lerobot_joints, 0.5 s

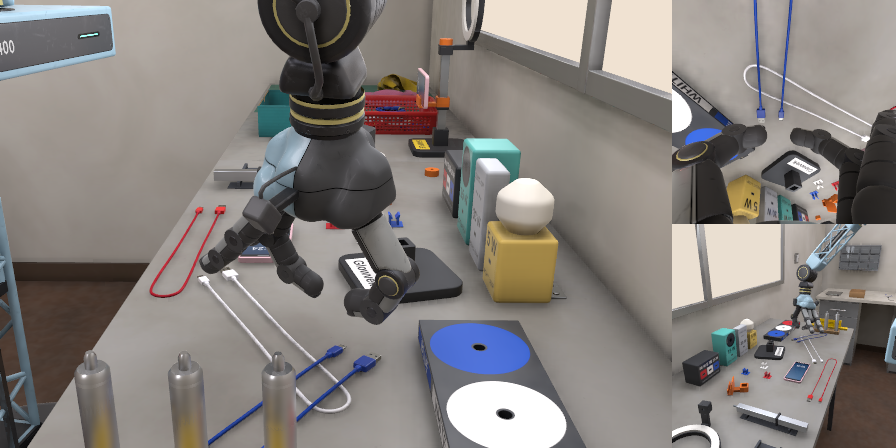R joints 58 55 38 103 -33 42 -159, 624 -276 72, -3 21 -98, -90 42 12, 28, tips 0 -33 158, 30 121 160, 0 18 160, -30 121 160. Torso joints 577. Camera 722 -830 351, -15 93 -34, 99 16 1
{"j1.pos": 58.1, "j2.pos": 55.2, "j3.pos": 38.2, "j4.pos": 103.0, "j5.pos": -32.9, "j6.pos": 42.0, "j7.pos": -159.1, "grip.pos": 18, "thumb_x.pos": 0.0, "thumb_y.pos": -33.0, "thumb_z.pos": 158.2, "index_x.pos": 30.3, "index_y.pos": 120.8, "index_z.pos": 160.5, "middle_x.pos": 0.0, "middle_y.pos": 17.8, "middle_z.pos": 160.1, "ring_x.pos": -30.3, "ring_y.pos": 120.8, "ring_z.pos": 160.5, "t1.pos": 577.1}

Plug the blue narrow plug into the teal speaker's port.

{"j1.pos": 58.2, "j2.pos": 55.1, "j3.pos": 38.2, "j4.pos": 103.1, "j5.pos": -32.8, "j6.pos": 41.9, "j7.pos": -159.0, "grip.pos": 7, "thumb_x.pos": 0.0, "thumb_y.pos": -21.1, "thumb_z.pos": 157.4, "index_x.pos": 30.3, "index_y.pos": 124.7, "index_z.pos": 156.7, "middle_x.pos": 0.0, "middle_y.pos": 12.8, "middle_z.pos": 160.1, "ring_x.pos": -30.3, "ring_y.pos": 124.7, "ring_z.pos": 156.7, "t1.pos": 577.0}
